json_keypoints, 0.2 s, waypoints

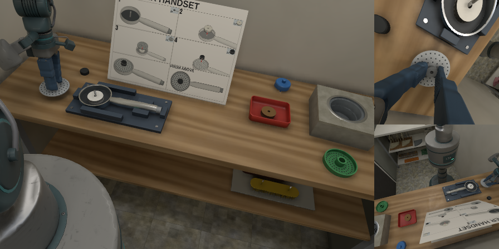R 541 131 41, -17 1 -99, -98 2 17, 21. Base. Camera -133 -234 642, 67 -7 -74, -1 -100 9
{"arm": {"points": [561.9, 130.7, 159.2, 561.7, 130.9, 37.4, 521.0, 131.9, 44.5]}, "base": [0.0, 0.0, 0.000]}

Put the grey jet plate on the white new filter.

{"arm": {"points": [558.3, 115.4, 190.8, 552.6, 115.6, 69.9, 521.5, 115.3, 75.5]}, "base": [0.2, -0.3, 0.000]}
